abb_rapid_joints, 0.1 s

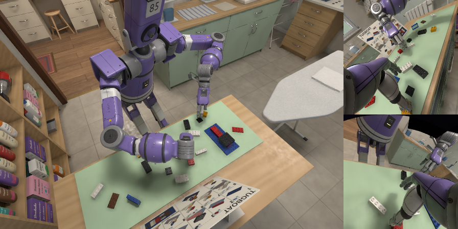R joints 93 37 -70 81 109 -91 -86, 475 -124 946, 1 0 -100, -60 80 0, 88, tips 15 -5 124, 24 98 125, 6 98 125, -10 40 66. L joints 93 67 -80 138 63 -56 25, 378 120 965, 0 1 -100, -65 76 1, 88, tips 15 5 125, 23 -98 126, 6 -98 125, -10 -40 66. Torso joints 451. Base. Camera 733 -429 1729, -45 42 -79, 71 71 -3
T_ROB_R: MoveAbsJ [92.9,37.5,-70.3,80.5,109.4,-91.1,-86.0], vmax, fine, tool0;
T_ROB_R: g_MoveTo 88.4;
T_ROB_R: Set_thumb [14.7,-5.1,124.1];
T_ROB_R: Set_index [24.0,98.4,125.1];
T_ROB_R: Set_middle [6.1,98.3,124.8];
T_ROB_R: Set_ring [-9.8,40.4,66.1];
T_ROB_L: MoveAbsJ [93.0,67.1,-80.3,137.9,63.1,-55.8,25.0], vmax, fine, tool0;
T_ROB_L: g_MoveTo 88.3;
T_ROB_L: Set_thumb [14.7,5.0,124.5];
T_ROB_L: Set_index [23.2,-98.4,125.9];
T_ROB_L: Set_middle [6.2,-98.3,125.3];
T_ROB_L: Set_ring [-10.0,-40.5,65.6];
Set_torso [451.0];
Set_base [0.0,0.0,0.0];

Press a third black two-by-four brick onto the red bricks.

T_ROB_R: MoveAbsJ [92.2,42.1,-70.5,82.4,110.3,-98.2,-96.7], vmax, fine, tool0;
T_ROB_R: g_MoveTo 88.6;
T_ROB_R: Set_thumb [14.6,-5.1,124.0];
T_ROB_R: Set_index [24.0,98.4,125.2];
T_ROB_R: Set_middle [6.0,98.5,124.8];
T_ROB_R: Set_ring [-9.9,40.3,65.3];
T_ROB_L: MoveAbsJ [89.1,55.7,-82.6,140.7,44.8,-65.7,47.7], vmax, fine, tool0;
T_ROB_L: g_MoveTo 88.0;
T_ROB_L: Set_thumb [14.8,4.9,124.5];
T_ROB_L: Set_index [23.2,-97.8,125.8];
T_ROB_L: Set_middle [5.9,-98.0,125.2];
T_ROB_L: Set_ring [-10.0,-40.4,65.1];
